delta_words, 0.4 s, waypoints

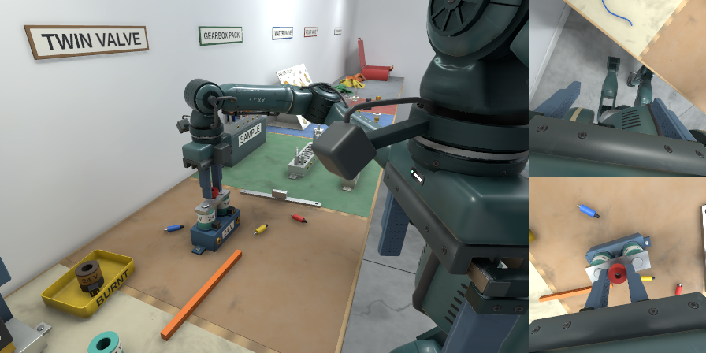R -118 329 589, 0 100 1, 48 -1 88, 26. L 126 195 177, 0 100 0, 3 0 100, 110. Base. Camera 453, 0 45 89, 100 0 0

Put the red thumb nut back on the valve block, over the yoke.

R down 2 cw 30 close 10 L right 0 B500500500
